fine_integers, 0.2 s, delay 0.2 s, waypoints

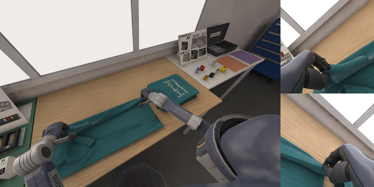R 550 -201 850, 30 4 -95, 95 11 30, 0, tips 15 50 119, 20 58 126, 3 55 124, -12 50 122, -28 52 109. L 428 288 897, 24 4 -97, -96 -16 -25, 0, tips 12 -51 119, 24 -57 126, 4 -61 127, -13 -51 122, -28 -53 109. Base. Camera 106 -25 1455, 62 -21 -76, -32 -95 0
54993,-20114,84957,19379,21863,3382,0,1528,5031,11934,2023,5789,12564,325,5490,12427,-1245,5047,12166,-2799,5220,10943,42812,28797,89719,-22468,19015,-2375,0,1178,-5062,11922,2402,-5721,12594,367,-6080,12677,-1255,-5097,12192,-2758,-5280,10920,0,0,0

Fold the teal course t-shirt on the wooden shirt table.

53361,-20314,83701,18937,21976,3761,0,2027,7315,10535,1913,3551,11550,462,4571,11997,-1245,5097,12166,-2790,5216,10943,38550,28107,85970,-22488,19042,-2308,0,1898,-7408,10504,1919,-3465,11519,462,-4739,12040,-1255,-5090,12192,-2749,-5276,10921,76,22,0
